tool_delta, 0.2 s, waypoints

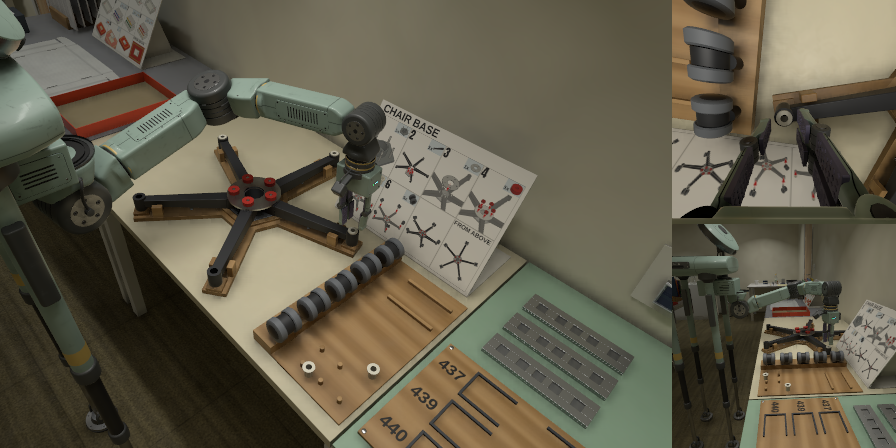R 83 730 860, 0 100 1, -80 0 60, 33. Base. Camera 828, 4 66 75, 100 -6 0

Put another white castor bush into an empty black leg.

R499500479500500500500 B500500500
